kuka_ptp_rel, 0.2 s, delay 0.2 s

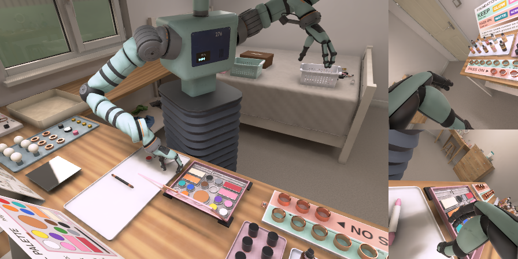R joints -28 51 -6 124 -134 55 130, 236 -302 45, 1 0 -100, 68 73 0, 40, tips 12 13 105, 20 66 105, 6 65 106. L joints 112 79 -89 131 -127 86 -124, 418 176 411, 0 0 -100, -100 0 0, 81, tips 13 10 103, 18 -89 104, 3 -90 105. Torso joints 325. Base. Camera 863 -554 642, -73 43 -53, 53 85 -4

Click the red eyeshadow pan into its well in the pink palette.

R: PTP_REL {A1 -10.97, A2 -0.48, A3 3.46, A4 1.77, A5 6.01, A6 -6.77, A7 -5.24}
R: GRIP(39.5)
L: PTP_REL {A1 0.10, A2 0.05, A3 0.04, A4 -0.01, A5 0.09, A6 0.06, A7 -0.08}
